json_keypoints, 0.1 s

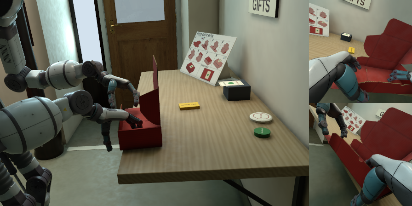R 525 -73 9, 16 8 -98, 83 53 18, 103, tips 21 -4 153, 30 120 155, 6 120 152. L 506 161 69, 20 -71 -67, -96 -28 2, 85, tips 21 -5 154, 30 -111 155, 6 -111 155. Base. Camera 700 -1012 517, -4 93 -36, 100 2 -7
{"right": {"points": [505.1, -83.3, 127.1, 474.2, -105.9, -2.1, 575.5, -40.4, 20.5], "thumb": [21.3, -3.6, 153.0], "index": [30.1, 119.5, 154.7], "middle": [5.7, 119.6, 152.4]}, "left": {"points": [483.1, 246.5, 150.2, 456.1, 146.2, 70.3, 556.9, 175.6, 68.4], "thumb": [21.1, -5.3, 153.7], "index": [29.8, -110.7, 154.8], "middle": [5.9, -110.9, 154.6]}, "base": [0.0, 0.0, 0.000]}

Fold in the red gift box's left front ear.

{"right": {"points": [508.0, -83.1, 113.5, 473.0, -107.5, -14.3, 574.9, -41.8, 4.1], "thumb": [21.4, -3.2, 153.0], "index": [30.1, 118.8, 154.7], "middle": [6.0, 119.8, 154.5]}, "left": {"points": [486.7, 241.1, 110.8, 460.2, 140.0, 31.8, 560.9, 170.5, 29.2], "thumb": [21.1, -4.0, 153.7], "index": [29.9, -110.1, 154.7], "middle": [5.9, -110.1, 154.6]}, "base": [0.1, 0.0, 0.000]}
